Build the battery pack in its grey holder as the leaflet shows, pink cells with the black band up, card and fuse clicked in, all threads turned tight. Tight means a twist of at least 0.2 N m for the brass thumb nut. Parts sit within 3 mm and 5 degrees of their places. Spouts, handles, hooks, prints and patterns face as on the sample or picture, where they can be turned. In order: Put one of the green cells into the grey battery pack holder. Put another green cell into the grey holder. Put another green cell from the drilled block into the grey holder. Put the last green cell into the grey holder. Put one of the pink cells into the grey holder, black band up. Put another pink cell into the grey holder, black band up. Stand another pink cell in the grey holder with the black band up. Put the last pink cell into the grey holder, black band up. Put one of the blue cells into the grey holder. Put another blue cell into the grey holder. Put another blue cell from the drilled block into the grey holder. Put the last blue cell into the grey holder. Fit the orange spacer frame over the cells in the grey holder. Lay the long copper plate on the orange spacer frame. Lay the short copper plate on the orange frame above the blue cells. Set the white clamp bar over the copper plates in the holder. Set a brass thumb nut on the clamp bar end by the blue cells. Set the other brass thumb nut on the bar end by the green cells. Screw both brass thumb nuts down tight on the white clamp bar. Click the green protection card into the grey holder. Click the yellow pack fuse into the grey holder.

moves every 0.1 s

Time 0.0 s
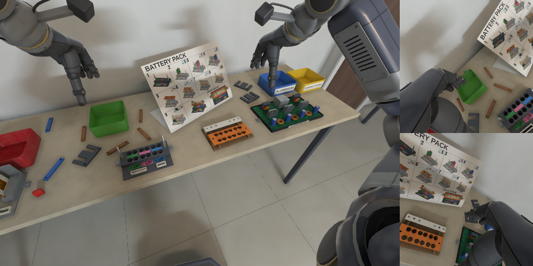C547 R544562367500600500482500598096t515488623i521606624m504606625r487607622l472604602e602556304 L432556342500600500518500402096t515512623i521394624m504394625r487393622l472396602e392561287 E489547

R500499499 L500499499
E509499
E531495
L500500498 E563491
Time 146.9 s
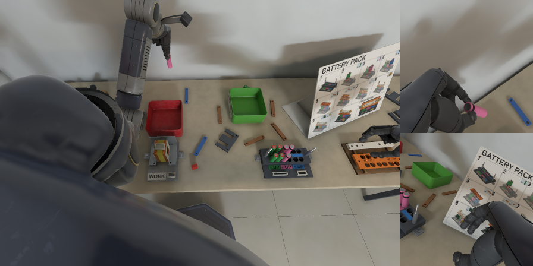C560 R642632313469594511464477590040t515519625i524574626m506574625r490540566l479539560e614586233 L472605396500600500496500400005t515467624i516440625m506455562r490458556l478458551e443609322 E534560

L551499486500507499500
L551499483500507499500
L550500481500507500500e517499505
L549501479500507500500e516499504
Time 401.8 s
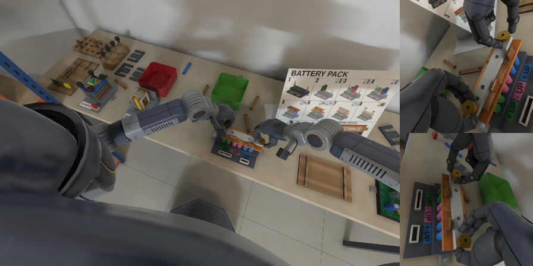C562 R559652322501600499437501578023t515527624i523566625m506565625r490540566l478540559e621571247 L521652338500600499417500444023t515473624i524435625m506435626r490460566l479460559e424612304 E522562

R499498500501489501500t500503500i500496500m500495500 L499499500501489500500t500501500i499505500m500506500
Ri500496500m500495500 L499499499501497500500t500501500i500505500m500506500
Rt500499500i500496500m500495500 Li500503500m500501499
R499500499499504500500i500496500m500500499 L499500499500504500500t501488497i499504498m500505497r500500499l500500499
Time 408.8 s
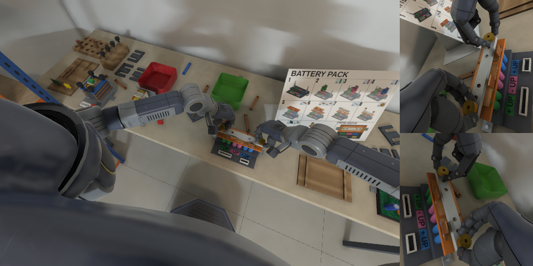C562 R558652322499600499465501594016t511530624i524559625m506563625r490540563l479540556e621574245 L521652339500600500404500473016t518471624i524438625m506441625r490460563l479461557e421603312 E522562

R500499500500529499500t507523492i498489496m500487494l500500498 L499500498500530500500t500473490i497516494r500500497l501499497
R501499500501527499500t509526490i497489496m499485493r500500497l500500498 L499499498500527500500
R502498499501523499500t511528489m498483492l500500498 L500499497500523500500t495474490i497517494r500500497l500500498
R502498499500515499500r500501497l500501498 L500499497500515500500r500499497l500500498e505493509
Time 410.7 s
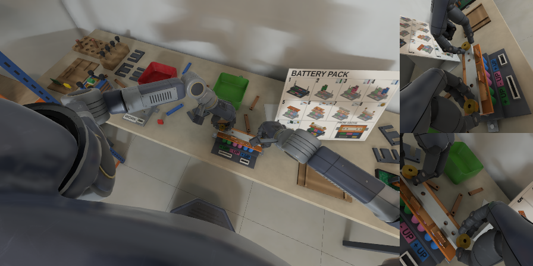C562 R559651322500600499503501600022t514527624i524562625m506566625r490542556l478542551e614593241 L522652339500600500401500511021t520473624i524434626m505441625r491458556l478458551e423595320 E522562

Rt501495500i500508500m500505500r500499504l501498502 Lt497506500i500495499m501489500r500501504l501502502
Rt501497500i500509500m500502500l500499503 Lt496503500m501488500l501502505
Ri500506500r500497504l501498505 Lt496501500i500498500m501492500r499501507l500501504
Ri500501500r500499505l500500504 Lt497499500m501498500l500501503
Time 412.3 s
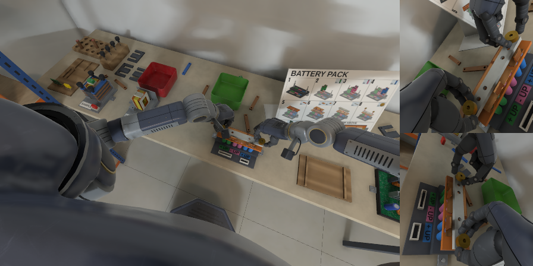C562 R559651323500600500433500574022t515527624i524562626m506565625r490540566l479539560e621562253 L521652339501600500421501439022t515474624i524437625m506437625r490460566l479461559e423610306 E522562

R499500499500504500500t501513496i499493497m500492497r500500498l500500498 L499500499500505501500t501495499i500502499m500501499
R499500498500513500500t501516496i498492497m500491497r500500497e500502499 L499500499500513500500t502484496i499508498m500506497r500499498l500500498
R499500498500520500500t501514497i498493498m500494498l501500497e502520488 L499500499500520500500t501483496i499509498r500500497
R499499498500524500500t503515495i498492497m499493497r500500497l501501497 L500500499500524500500t501482495i498509497m499508497l501500497
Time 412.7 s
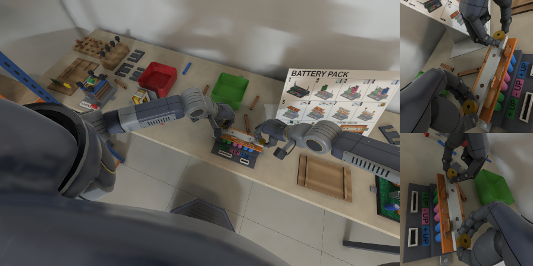C562 R559651322500600499450501587018t512529624i524561625m507563625r490540563l479539557e622564251 L521652339500600500409500458018t516471624i524438625m507439624r490460564l479461558e421605310 E522562

R499499499500526500500t505519494i498491496m499490496r500500497 L500500498500527500500t500481494i498511496m499508497r500500497
R500500500500529499500t508522493i498489496m499488495l500500498 L500500498500529500500t499479493i498513496m499509497r500500497l501499497
R500499500500529499500t510525492i498488496m499487495r500500497l500500498 L500499498500528500500t498477492i498515495
R500498500501526500500t512526490i498487495m499487494l500500498 L500499498500525500500t498474490i498517494m500509496r500500497l500500498
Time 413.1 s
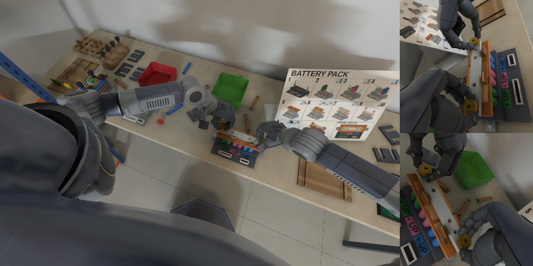C562 R558651322500600499489501599016t507531623i524559625m506563625r490540560l479540554e618585242 L521652339500600500400500498015t519470624i524437625m505442624r490460561l479460555e420594319 E522562

R500498499501520500500t509517495i498492497m500491496 L500499498500520499500t498482494i498512496m500505497r500500499l500500499
R501499499500511499500t504504499i499499499m500498499r500500501l500500501 L500499497499511499500t498497499i499503499m500501499r500500501l500500501
Rt502498500i500503500m500500499 L500499497t497502500i499499500m500498500
R501499499t502498500i500504500m499502500 Lt497504500i500497500m501497500
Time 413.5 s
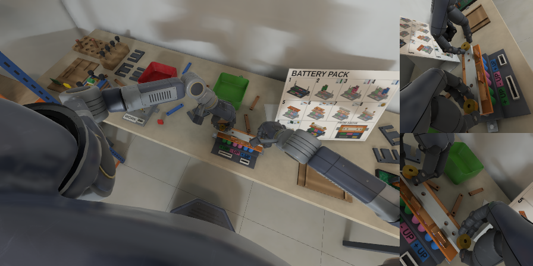C562 R559651322500600499503501600020t507528623i524561625m506564625r491540560l479540555e615592241 L522652339501600499401501511018t521471624i524435626m505441624r490460561l479460555e422593321 E522562

Rt502497500i500504500m500503500r500500501 Lt497504500i500497500m501495500
Rt501497500i500504500m500503500 Lt499504500i500496500m500496500
Li500497500m500496500
Rt500499500 Lt500501500
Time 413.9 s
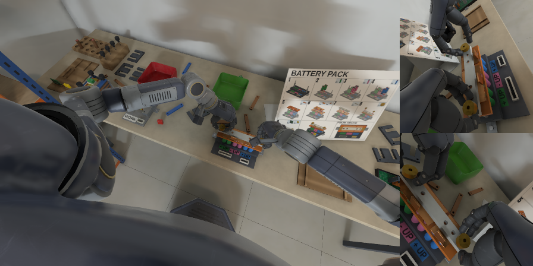C562 R559651322500600499503501600026t508525623i524565625m506567625r491540561l479540555e615592241 L521652338501600499401501512026t519475624i524431626m505436624r490460561l479460555e422593321 E522562

R499500499500496500500t503499501i500503501m500501501r500500502l500500502 L499500499501496500500m500497500
R499500499500485500500t505499501i500503501l501499502e510480503 L499500500501485501500t498500500m501496501r500500502l500500502e495499498
R500500499500475500500t505499501m500501500l501499503 L499500499500475501500t497500501l500501502
R500500499500469501500t504500501i500502500m500501500r499500502l500500502 L500500499500470500500i500499500l500501502
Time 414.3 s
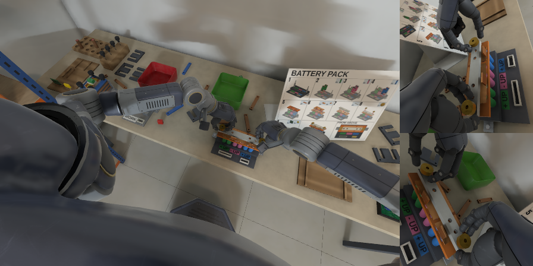C562 R559651322500600499476501597029t513524624i524568625m506568625r491540563l479539557e618584243 L521652338500600499401500486028t517475624i524432625m506432624r490460563l479461557e420594320 E522562

R499500498500467501500i500499500m500499500r499500503l500500503e512442523 L500500501500468500500t498501501i499501500m500499501r500500503l500501503
R500499499500471500500t502505500i500495500m500495500 L499499503501469500500t499495500i499505500m500503501
R501498501500476500500t501506500r500500502e499462522 L500499501500474500500t499494500i500505500l500500502
R500498501500480501500t500506500i500495500m500495500e499487508 L499499500500479500500t499494500i500505500m500505500
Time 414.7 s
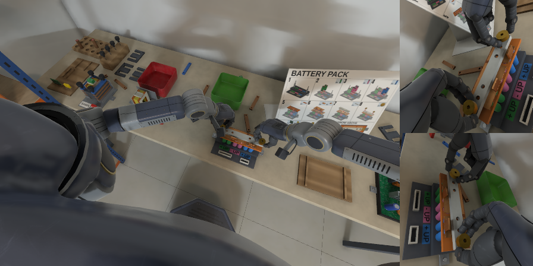C562 R559651322501600499439501579022t515528625i524564626m506564625r490540566l479539560e621563252 L521652339500600499416500446023t515473625i524436625m506435626r490460566l479461560e421604312 E522562

R499499499501487501500t500502500i500494500m500495500 L500499498501487500500t500499500i500505500m500505500
R499499499501494500500t500500499i500494500m500495500 L500499498501495500500i500503500m500505500
Ri500494500m500500499 L500500499500499500500i500500499m500505500
R499500499499501500500t500512497i499496498m500496498r500500499l500500499 Lt501488497i499505498m500504498l500500499
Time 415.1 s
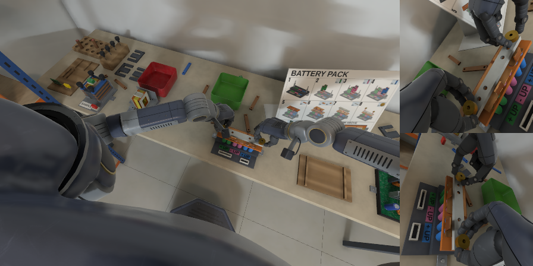C562 R559651323500600500433500574020t515527624i525561626m506562626r490540566l479539560e621563252 L521652339500600500421500439021t515474625i524438626m506438626r490460566l478461560e423607309 E522562

R500500498499507500500t502523494i498492497m500491496r500500497l500500497 L499500499500507500500t502476493i498510497m500508496r500500497l501500498
R499500497500515500500t502525493i498492496m500490496l501500497e501505496 L499500498500516500500t502472490i498512496m500510494l501499497
R498500498500521500500t502522493i498490496r500500497e502527484 L500499499500522500500t502476492i498511497m500509496
R498500499500525500500t504523492i497489496m499488495r500500497l501501497 L500500499500526500500t501476492i498512496m499510496r500500497l501500497
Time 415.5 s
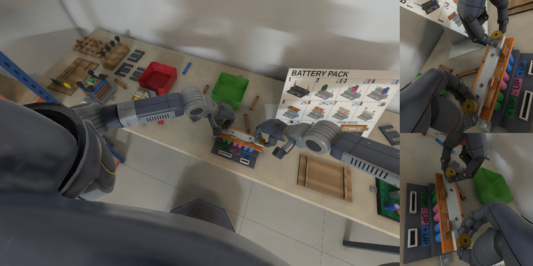C562 R559651322500600499453501588016t511530624i525560625m507563625r490540563l479539557e622567249 L521651339500600500408500461017t517471625i523438626m506440625r491460563l479460557e420601314 E522562

R499499499500528500500t507525491i497489496m499487494 L500500498500528500500t500473490i498514495m499510495l500500498
R500499500500530500500t510528489i497488495m499485493r500500497 L500500497500529500500t500471488i498516494m499510495r500500497l500500498
R501499500501529499500t513529489i497487495m499484493r500501497l500500498 L500499497500528500500t499471488i498518493r500500497l500500498
R500499499501525499500l500500498 L500499496499524500500t497471488m500508496l500499498
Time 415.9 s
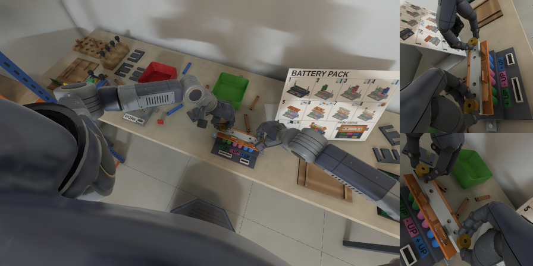C562 R559651322500600500493500600015t506531623i524559625m507563625r490540559l479540554e617587241 L521651339500600500400500501015t521469624i523436626m505443624r491460560l479461554e420591322 E522562

R500499499500517500500t517529489m498484493r500501497l500500498e490517501 L501499496499517500500t495472489i498520493r499499497l500499498
hold
Rt521530488m498483492r500501498l500501498 Lt493473489l500499498
hold
Rt522530488r499501499 Lt491473488m501506497r500499499
Rt523530488r499501499l500501499
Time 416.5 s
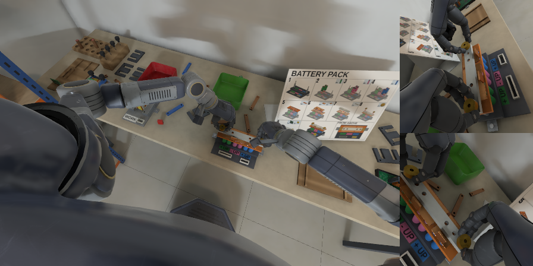C562 R559652322500600499502501600015t505531623i524558625m507563625r490542556l478541551e615591241 L521652339500600500401500511014t521468624i524436626m505443624r490459557l478459551e422590323 E522562

hold
R501498498t523531487r500501500l500501500 Lt490473488r500498499l500499499
R501498498
Rt510530487r500501500 L501499496500501500500t489473488
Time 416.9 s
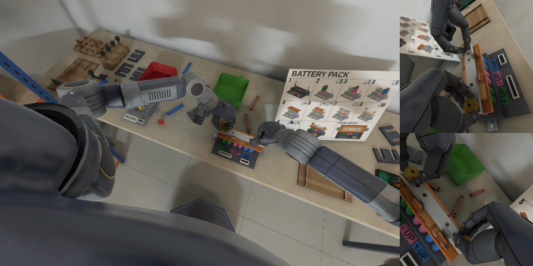C562 R559651322499600500502500600000t529551617i523556624m506561625r490543556l478542551e615591240 L522652339500600499401501511014t520468624i525436626m505442624r490457556l478458551e422590323 E522562

Rt491515493i498488495m499484493
Rt490507498
hold
Rt493506498i499489496m499487494 Lt490473488
R503496495t493496502i500496499m499494497r500499502l501499502
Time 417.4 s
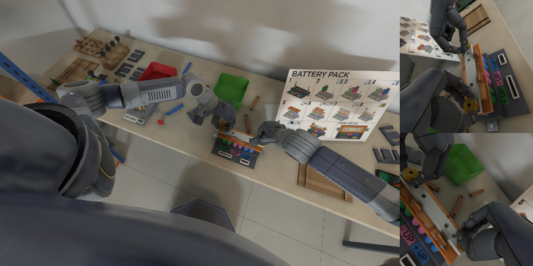C562 R558651322499600500503500600000t528552617i523557624m506560625r490543556l478542551e615591240 L521652338501600499401501511014t518469624i525436626m505442624r490457556l478458550e422590322 E522562

R503492495t490480506i501507501m500505499r500499504l501499503
R502490495t489471507i501513501m500510500r500498509l501498507
R502490496t488472506m500510499l501498506 Lt489473488m501506497
Rt492481503m500508501r500499505
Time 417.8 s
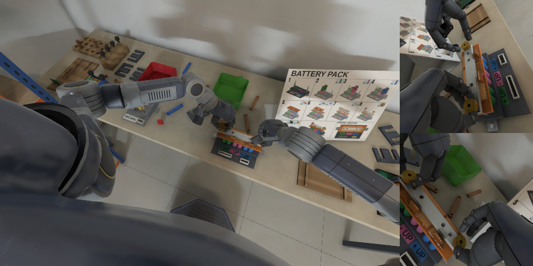C562 R559647322500600499503501600029t517525624i524569626m506570625r490541564l479539558e616590241 L521652339500600500401500511015t517469624i525436626m506442624r490457556l478458550e422590323 E522562

Rt496494500i500503500m500503500r500500502l500500502
Rt499499500r500499501l500500501
Rl500500501
Rt500501500 Lt514480493i497516494m499507496
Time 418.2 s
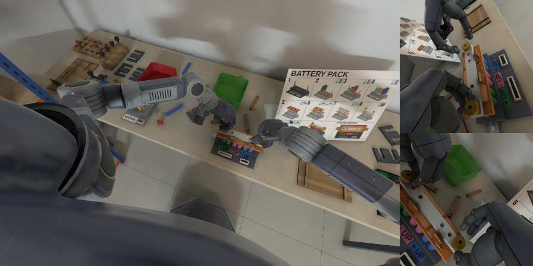C562 R559648322499600499503501600034t515522624i524570626m506571625r490540566l479539559e615590241 L522652339501600500401501511000t501451616i524441625m507444623r490457556l478458550e422590323 E522562

Rt500501500 Lt516487496i497516494m499509496
Lt515490498i497514495
hold
R498499499 Lt514490497i497514495m499512495
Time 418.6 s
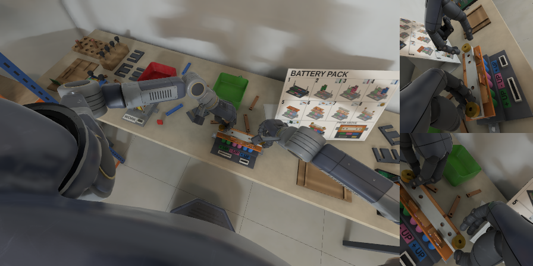C562 R558648322499600499503501600033t515523624i524570626m506571625r490540566l479539559e615590241 L522651339501600500401501512000t503449617i524442625m507443624r490457556l478458550e422590323 E522562

Lt514489496i497515494m499513494
R498499499 Li497516494
R497499499 Lt513488496m499514494
hold
Li496516494
Lt513488495m497515493
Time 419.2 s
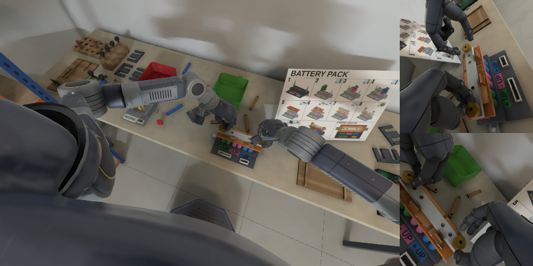C562 R558648322499600499503501600033t515523624i524570626m506571625r490540566l479539559e615590241 L522651339501600500401501512000t504448617i525443625m508443625r490457556l478458550e422590323 E522562

L498499499500500500500i496517494
Lt513487495i496517493
Lm499516492
hold
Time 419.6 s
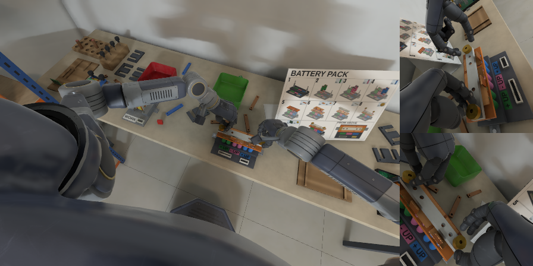C562 R558648322499600499503501600033t515523624i524570626m506571625r490540566l479539559e615590242 L523651339502600500401502512000t505448618i525446625m506442626r490457556l478458550e422590324 E522562

Lm499517491
Lt512489495i496513494m498515492l500500501
R498501499501500499500 Lt510503502i497503498m498506496r500502504
R498503499 Lt507520506i499491500m499494499r500504505l501502505
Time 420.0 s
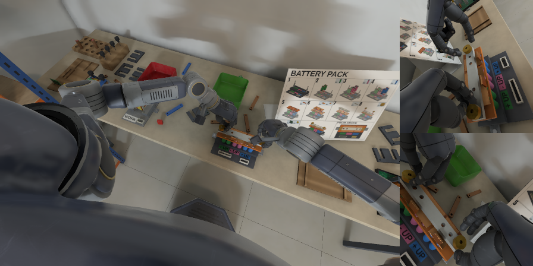C562 R558648322500600500503500600033t515523624i524570626m506571625r490540566l479539559e615590241 L523651339502600500401502512000t506447618i525446625m508441626r490458558l478458551e422590323 E522562

R498505499 Lt505528506i499485501m498488500r500502509l501502506
R498506499 Lt505528506i500484500l500502504
R499505499 Lt508530506i499490500r500500504
R499503499500495500500t500502500i500498500m500499500 L493504497499495502500t510531506i499497500r500500502l500500502
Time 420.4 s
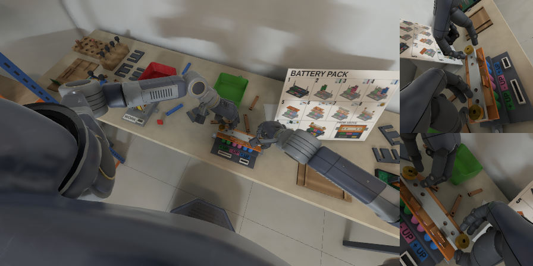C562 R558651322500600500502500600033t515523624i524570626m506571625r490540566l479539559e614592241 L523650339502600501401502511012t507457618i524430625m507430626r490460565l478460556e422590324 E522562

R498501499500483499500t501509498i499495499m500496499r500501499l500500499 L490506496499483502500t512533506m500500499
R497500499500473499500t500503500i500498500m500499500r500501500l501500500e516463508 L488507495499473502500t515535506
R497499498500468500500t500499500i500501500m500499500 L488507493498467502500t516540507l500500501
R496498498500467500500i501498501m500498501r500500501l500500501 L489506492498466502500t514528509i500504500m500504500l501501502
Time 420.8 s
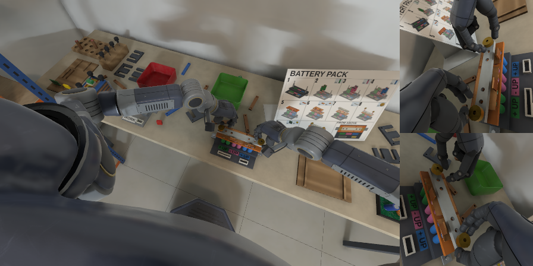C562 R557652321501600499462501592028t515526624i524568625m506569625r490541566l479539559e619578243 L522650340502600501404502471010t508456617i524431626m507431625r490460566l478460558e418593319 E522562

R497497499500471500500i500495500m500496500e504446529 L490506492498469502500t509517509i500506500m500505500
R498497499500476500500m500496500e499465522 L491506491498474501500t507514508i500506500
R499497499501481500500i500493499m500495500 L494506490498480501500t506514508i500506500m500505500
R499498498501489501500i500495500m500495500 L497505491499488501500t506515508i500506500m500505500
